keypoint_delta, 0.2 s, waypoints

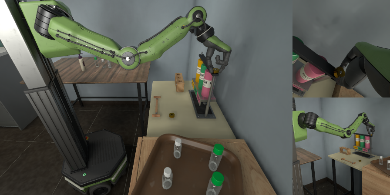R 278 253 576, -3 98 -18, 99 0 -13, 9, tips 11 30 124, 15 65 125, 7 44 71, -10 40 62. Base. Camera 1292, -3 55 84, 100 6 0

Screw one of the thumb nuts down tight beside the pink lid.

R499498489510503525491502522t510541479i509459477m500500498r500500497 B500500500
